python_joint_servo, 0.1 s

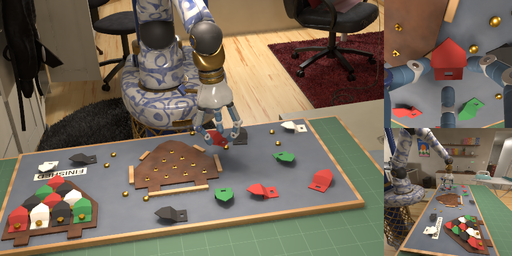R joints 5 23 22 113 -7 43 -92, 473 113 80, 4 7 -100, -38 92 5, 43, tips 0 -30 147, 28 16 147, -22 13 146. Torso joints 528. Base. Camera 1541 -43 707, -87 7 -49, 12 99 -8
arm.servo_j([0.087, 0.394, 0.382, 1.969, -0.126, 0.749, -1.605])
arm.gripper.move(0.043)
arm.move_thumb(0.000, -0.030, 0.147)
arm.move_index(0.028, 0.016, 0.147)
arm.move_middle(-0.022, 0.013, 0.146)
torso.move(0.528)
base.move(0.000, 0.000, 0.000)

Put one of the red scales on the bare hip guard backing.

arm.servo_j([0.117, 0.297, 0.284, 2.094, -0.075, 0.703, -1.364])
arm.gripper.move(0.041)
arm.move_thumb(0.000, -0.027, 0.146)
arm.move_index(0.026, 0.014, 0.146)
arm.move_middle(-0.024, 0.014, 0.146)
